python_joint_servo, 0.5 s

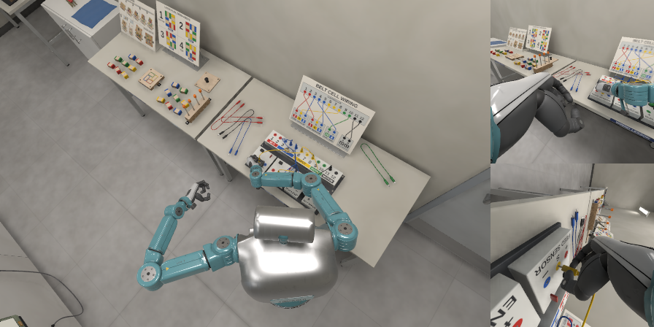R joints 73 -7 -93 67 7 -75 24, 599 57 885, 57 -57 -60, 68 73 -4, 2, tips 19 33 107, 19 55 109, 7 45 63. L joints 67 112 -69 131 127 -27 18, 377 322 1063, 6 -70 -71, -100 -9 0, 9, tips 18 -30 106, 18 -64 107, 6 -44 74. Torso joints 299. Base. Camera -86 18 2387, 40 8 -91, -10 -99 -13
right.servo_j([1.275, -0.127, -1.626, 1.165, 0.114, -1.300, 0.420])
right.gripper.move(0.002)
right.move_thumb(0.019, 0.033, 0.107)
right.move_index(0.019, 0.055, 0.109)
right.move_middle(0.007, 0.045, 0.063)
left.servo_j([1.165, 1.955, -1.203, 2.288, 2.209, -0.463, 0.320])
left.gripper.move(0.009)
left.move_thumb(0.018, -0.030, 0.106)
left.move_index(0.018, -0.064, 0.107)
left.move_middle(0.006, -0.044, 0.074)
torso.move(0.299)
base.move(0.000, 0.000, 0.000)

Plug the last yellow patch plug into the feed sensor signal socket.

right.servo_j([1.264, -0.127, -1.632, 1.154, 0.105, -1.290, 0.426])
right.gripper.move(0.000)
right.move_thumb(0.019, 0.041, 0.103)
right.move_index(0.021, 0.044, 0.101)
left.servo_j([1.165, 1.955, -1.201, 2.289, 2.209, -0.463, 0.321])
left.move_middle(0.006, -0.044, 0.075)
